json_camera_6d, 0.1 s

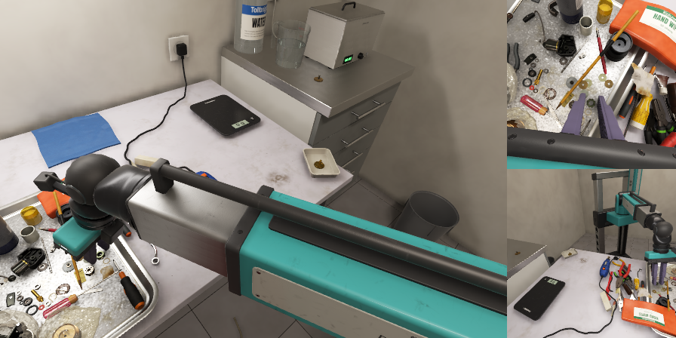R -326 171 609, -38 58 72, 41 -59 69, 25. Camera 588, 9 -73 -68
{"arm": {"position": [-0.326, 0.171, 0.609], "rotation": [-0.830, -0.558, 0.016, 0.412, -0.592, 0.693], "gripper": 0.025}}

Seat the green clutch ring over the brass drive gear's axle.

{"arm": {"position": [-0.326, 0.172, 0.611], "rotation": [-0.830, -0.558, 0.016, 0.412, -0.592, 0.693], "gripper": 0.000}}
